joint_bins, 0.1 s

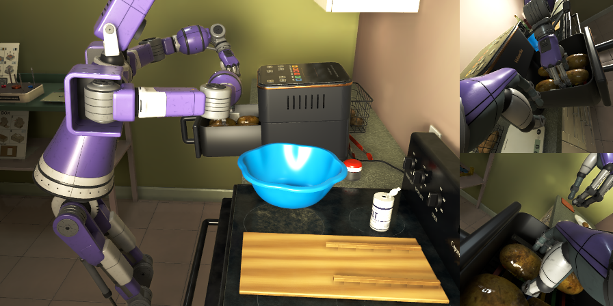R joints 103 -5 -92 76 78 -46 7, 435 265 103, 5 7 -100, 22 97 8, 65, tips 15 8 125, 24 85 125, 7 89 126, -10 40 66. L joints 106 72 -77 67 126 -87 -78, 481 422 206, 10 -7 -99, -28 95 -9, 17, tips 15 -31 124, 24 -63 125, 7 -63 125, -10 -40 66. Torso joints 486. Base. Camera 207 -1348 693, 14 90 -41, 99 -15 0

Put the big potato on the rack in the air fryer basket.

131 129 131 129 130 125 128 171 128 128 128 128 128 128 128 128 128 128 128 128 128 128 128 129 128 128 128 45 128 128 128 128 128 128 128 128 128 128 128 128 128 128 128 128
